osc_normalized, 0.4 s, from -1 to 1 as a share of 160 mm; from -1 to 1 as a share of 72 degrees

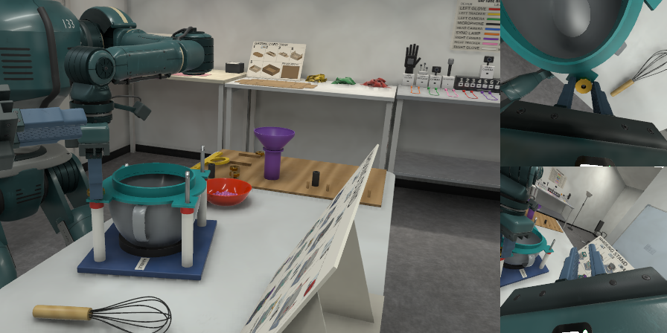R 569 -218 307, 24 97 -1, 69 -16 71, 20. L 419 -91 151, 0 -1 -100, 84 -55 1, 30. Base. Camera 1096 -540 439, -58 76 -29, 79 62 4

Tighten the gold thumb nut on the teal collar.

[0.000, 0.000, 0.000, 0.000, 0.000, 0.000, 0.64, 0.000, 0.000, 0.000, 0.003, 0.008, 0.353, 0.99, 0.000, 0.000, 0.000]
